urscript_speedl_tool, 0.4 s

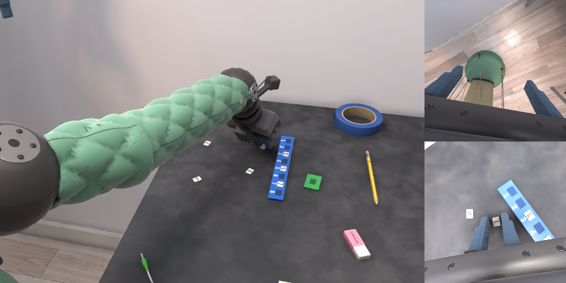R 106 612 837, 34 86 37, 80 -5 -60, 22. L -473 326 969, 0 100 0, 59 0 -81, 110. Camera 1390, -1 59 81, 100 2 0

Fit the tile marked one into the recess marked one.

speedl(in_tool([-0.003, 0.000, 0.002, 0.00, 0.00, 0.00]), a=5) # right
rq_move(255) # right
speedl(in_tool([0.000, 0.000, 0.000, 0.00, 0.00, 0.00]), a=5) # left
rq_move(0) # left
